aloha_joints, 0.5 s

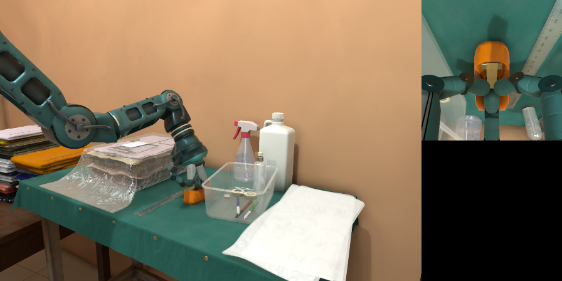R joints 10 34 69 -33 -94 -78, 601 -140 43, 31 5 -95, 34 93 15, 2, tips 0 -12 136, 10 6 136, -4 2 134. Torso joints 628. Camera -76 -643 351, 81 54 -21, 55 -83 0
[0.177, 0.591, 1.205, -0.584, -1.641, -1.370, 0.02, 0.000, -0.012, 0.136, 0.010, 0.006, 0.136, -0.004, 0.002, 0.134, 0.628]

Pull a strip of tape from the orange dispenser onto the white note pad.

[0.176, 0.603, 1.212, -0.587, -1.671, -1.390, 0.00, 0.000, -0.009, 0.134, 0.006, 0.003, 0.133, -0.004, 0.003, 0.134, 0.628]
